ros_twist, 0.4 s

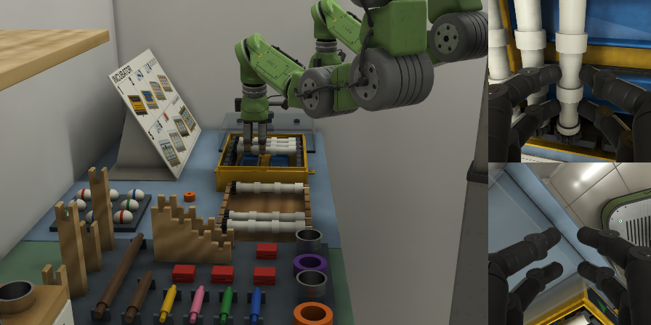R 392 -391 962, 0 0 -100, -97 24 0, 14, tips 18 -15 147, 18 15 147, -18 15 146, -18 -15 146. L 470 -103 903, 8 -17 -98, -39 90 -19, 13, tips 19 15 146, 18 -14 146, -18 -15 146, -18 15 146. Base. Camera -149 1117 1363, 44 -83 -34, -88 -47 -2

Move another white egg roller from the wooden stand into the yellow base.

right_twist: {linear: {x: 0.000, y: 0.000, z: 0.000}, angular: {x: 0.00, y: 0.00, z: 0.00}}
right_gripper: {position: 0.014}
right_thumb: {thumb_x: 0.000, thumb_y: 0.000, thumb_z: 0.000}
right_index: {index_x: 0.000, index_y: 0.000, index_z: 0.000}
right_middle: {middle_x: 0.000, middle_y: 0.000, middle_z: 0.000}
right_ring: {ring_x: 0.000, ring_y: 0.000, ring_z: 0.000}
left_twist: {linear: {x: 0.000, y: 0.000, z: -0.006}, angular: {x: 0.00, y: 0.00, z: 0.00}}
left_gripper: {position: 0.017}
left_thumb: {thumb_x: 0.000, thumb_y: 0.030, thumb_z: 0.009}
left_index: {index_x: 0.000, index_y: -0.040, index_z: 0.015}
left_middle: {middle_x: 0.000, middle_y: -0.041, middle_z: 0.016}
left_ring: {ring_x: 0.000, ring_y: 0.048, ring_z: 0.018}
cmd_vel: {linear: {x: 0.000, y: 0.000}, angular: {z: 0.000}}
